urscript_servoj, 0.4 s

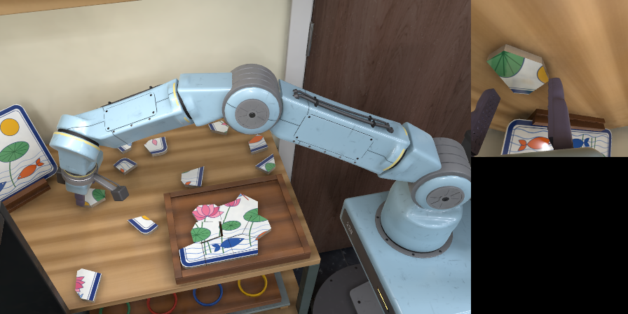R joints 17 60 10 51 -31 66 -4, 770 -172 885, 22 -9 -97, 35 94 0, 54. Torso joints 469. Base. Camera 568 486 1648, -14 -67 -73, -98 21 -1
servoj([0.2998, 1.0467, 0.1828, 0.8976, -0.5466, 1.1509, -0.0740])
rq_move(63)
set_torso([0.469])
set_base([0.000, 0.000, 0.0000])

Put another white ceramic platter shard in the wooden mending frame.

servoj([0.3019, 1.0529, 0.1836, 0.9241, -0.5382, 1.1017, -0.0507])
set_base([0.000, 0.000, -0.0001])
